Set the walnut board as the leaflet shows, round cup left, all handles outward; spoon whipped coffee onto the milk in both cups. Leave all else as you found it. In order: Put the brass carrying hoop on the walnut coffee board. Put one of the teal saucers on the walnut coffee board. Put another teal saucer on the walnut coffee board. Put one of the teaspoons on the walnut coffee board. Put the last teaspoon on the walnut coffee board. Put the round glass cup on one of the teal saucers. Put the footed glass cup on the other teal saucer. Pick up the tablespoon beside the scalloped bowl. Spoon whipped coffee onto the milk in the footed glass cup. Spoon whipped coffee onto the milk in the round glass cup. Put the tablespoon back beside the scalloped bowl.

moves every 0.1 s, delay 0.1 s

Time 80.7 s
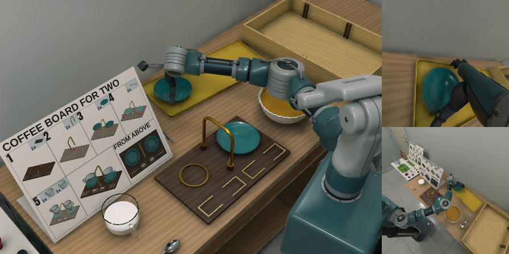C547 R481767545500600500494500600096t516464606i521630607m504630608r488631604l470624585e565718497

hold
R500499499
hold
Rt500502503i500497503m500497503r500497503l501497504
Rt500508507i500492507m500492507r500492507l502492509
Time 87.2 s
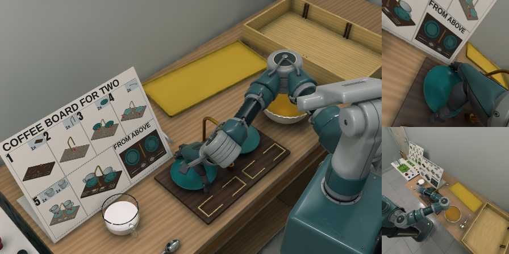C547 R498767453500600500445499583096t517477616i522622615m504617619r487616617l472609598e563711497

Rt499492494i500507494m500509493r501507494l499510491
Rt499493495i499504496r500507494l499511490
Rt499496497i499502498r500508494
Rt499499499
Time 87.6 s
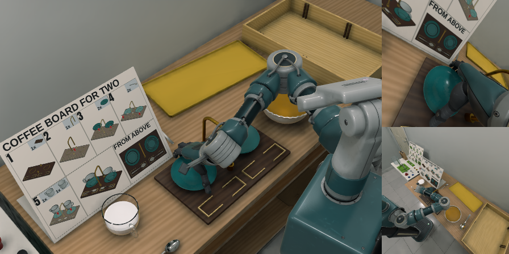C547 R498766453500600500445499583096t516469612i522627610m504624613r488622612l471619590e563711497

Rt499499499i500499501r500503498
hold
hold
R500488499
R500477499
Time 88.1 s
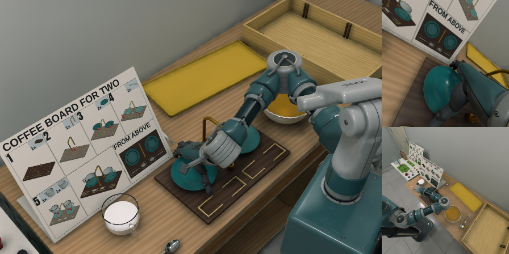C547 R498767453500600500445499583096t515467610i521626611m504626611r488627608l470622587e563711497

R501474498
R501479498
R500488499
R500495499
